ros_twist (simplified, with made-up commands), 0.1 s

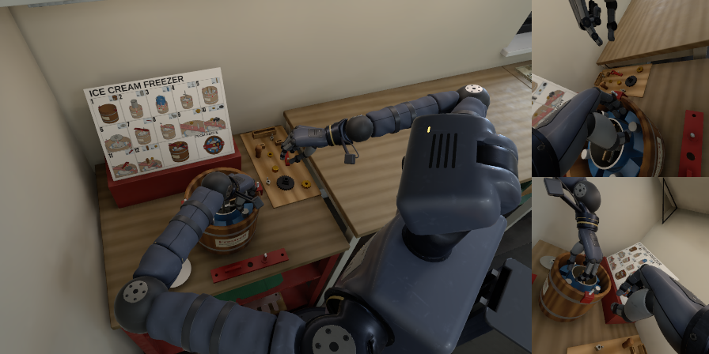R 450 -200 303, 35 24 -90, 74 52 43, 6, tips 15 32 125, 15 62 126, 6 44 74, -10 40 66, -22 39 59. L 482 -46 208, -3 -3 -100, -24 97 -2, 30, tips 15 -24 124, 23 -69 125, 7 -70 125, -10 -40 66, -21 -39 59. Base. Camera 105 395 1063, 36 -51 -78, -77 -64 6

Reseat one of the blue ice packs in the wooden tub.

right_twist: {linear: {x: 0.000, y: 0.000, z: 0.000}, angular: {x: 0.00, y: 0.00, z: 0.00}}
right_gripper: {position: 0.006}
right_thumb: {thumb_x: 0.000, thumb_y: 0.000, thumb_z: 0.000}
right_index: {index_x: 0.000, index_y: 0.000, index_z: 0.000}
right_middle: {middle_x: 0.000, middle_y: 0.000, middle_z: 0.000}
right_ring: {ring_x: 0.000, ring_y: 0.000, ring_z: 0.000}
right_little: {little_x: 0.000, little_y: 0.000, little_z: 0.000}
left_twist: {linear: {x: -0.003, y: 0.005, z: -0.102}, angular: {x: -0.02, y: 0.04, z: 0.00}}
left_gripper: {position: 0.030}
left_thumb: {thumb_x: 0.000, thumb_y: 0.000, thumb_z: 0.000}
left_index: {index_x: 0.000, index_y: 0.000, index_z: 0.000}
left_middle: {middle_x: 0.000, middle_y: 0.000, middle_z: 0.000}
left_ring: {ring_x: 0.000, ring_y: 0.000, ring_z: 0.000}
left_little: {little_x: 0.000, little_y: 0.000, little_z: 0.000}
cmd_vel: {linear: {x: 0.000, y: 0.000}, angular: {z: 0.00}}
